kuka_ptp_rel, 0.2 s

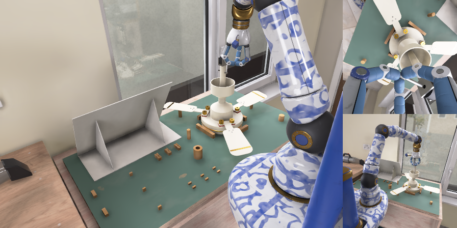R joints -6 24 -46 89 21 72 -45, 490 -210 344, 7 1 -100, 100 5 7, 5, tips 0 -8 131, 10 5 133, -10 5 133. Torso joints 570. Base. Camera -172 553 733, 71 -47 -52, -59 -81 -8

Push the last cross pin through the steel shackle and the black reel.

PTP_REL {A1 0.24, A2 0.36, A3 0.25, A4 -0.57, A5 0.40, A6 -0.19, A7 -0.02}
GRIP(0.0)
